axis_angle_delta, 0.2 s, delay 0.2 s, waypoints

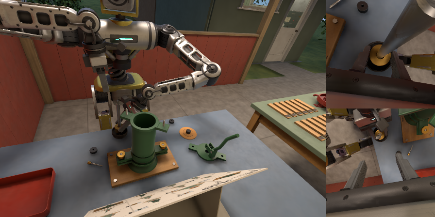R 279 -109 273, 0 11 -99, 100 0 0, 62. L 279 -65 53, 5 -64 -77, -100 -8 0, 43. Base. Camera 846 -137 570, -73 36 -58, 37 92 11

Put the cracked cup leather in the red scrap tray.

right position: 0.0 0.0 -8.0; rotation: 0.95 0.08 0.29 13.1; gripper: 8.7
left position: 0.0 0.0 8.0; rotation: -0.49 0.26 0.83 0.2; gripper: 3.3
base: 0.0 0.0 0.0
